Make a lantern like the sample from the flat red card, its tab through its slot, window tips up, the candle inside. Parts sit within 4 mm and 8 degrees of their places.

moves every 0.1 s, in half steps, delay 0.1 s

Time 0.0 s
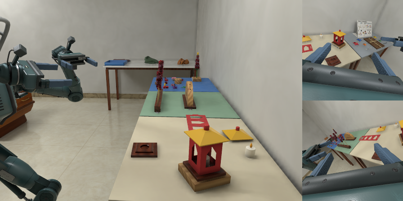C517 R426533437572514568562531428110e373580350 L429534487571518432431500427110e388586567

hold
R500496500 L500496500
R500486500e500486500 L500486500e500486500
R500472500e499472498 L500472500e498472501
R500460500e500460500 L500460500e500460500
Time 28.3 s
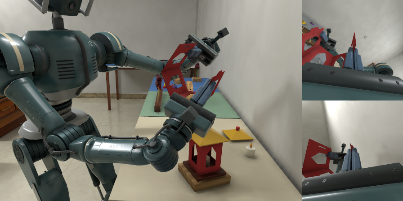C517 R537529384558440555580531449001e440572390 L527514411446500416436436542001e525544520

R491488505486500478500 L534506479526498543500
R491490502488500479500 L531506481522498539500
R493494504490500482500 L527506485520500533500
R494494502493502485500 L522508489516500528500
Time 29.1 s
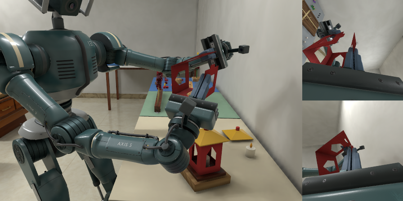C517 R535526386545437563584507447001e445566388 L535517406446500416467408522001e526540513

hold
L507504499505498509500
L512508495510498518500
L515512493514500522500
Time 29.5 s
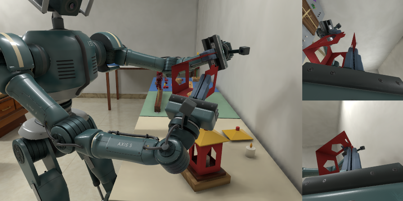C517 R535526386545437563584507447001e445566388 L536517406446500416471406519001e526540513

L515514493515500527500
L515512493515498524500
L512510495511498519500
hold
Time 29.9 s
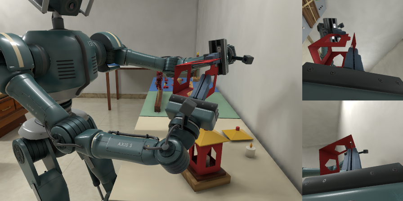C517 R535526385545437563584507447001e445566388 L539520404446499416489401508001e526540511

L503502500
hold
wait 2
L501502502503500503500
L500506500504500507500
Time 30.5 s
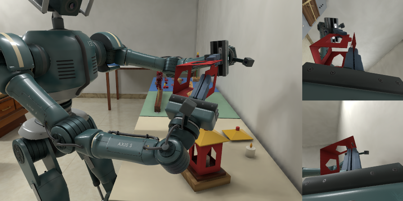C517 R535526385545437563584507447001e445566388 L539521403446499416491401507001e526540510

L498508501505500509500
L498506501505498509500
L501504502505498509500
L504502499
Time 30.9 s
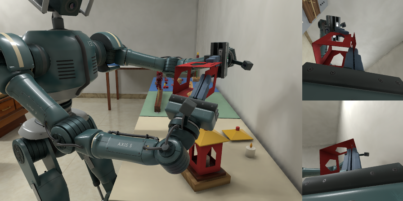C517 R535526385545436563584507447001e445566388 L539522404446499416497400503001e526540511

L504502499504500505500
L501506502504500507500
L500508503506500510500
L500508503507498512500
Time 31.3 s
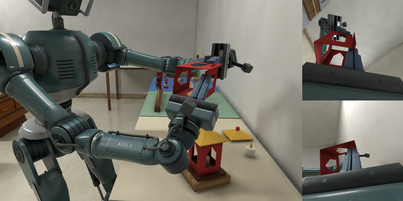C517 R535526385545436563584507447001e445566388 L539523403446499416504400499001e526540511

L500506503506498510500
L501504502
hold
hold
L501502502501500502515
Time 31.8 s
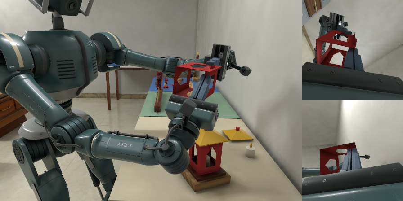C517 R535527385545437563584508447001e445566388 L539524404446499416508400496001e526540511

hold
hold
hold
L506500510500500500514
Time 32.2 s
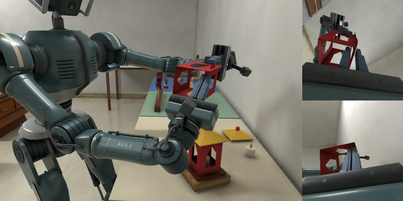C517 R535526385545436562584507447001e445566388 L539524404446499416509400496016e526540512

L519500531
L529500546499500498500
L530500548
L522500536
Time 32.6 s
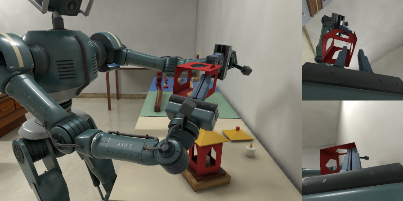C517 R535526385545436562584507447001e445566388 L543524411447499415508400496030e526540516

hold
hold
hold
R500500500498500501500 L500500500
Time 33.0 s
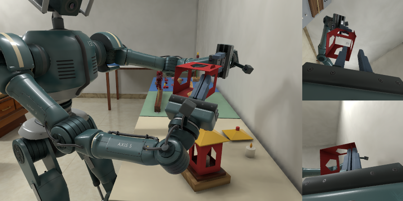C517 R535526385545436562584507447001e445566388 L545524414446499416508400496030e526540517

R497500500 L503502503502500499540
R490506495495506510500 L509516508506496492500
R481512490491512521500 L520536514510492484500
R466518482487520532500e432564494 L533560524518488475500
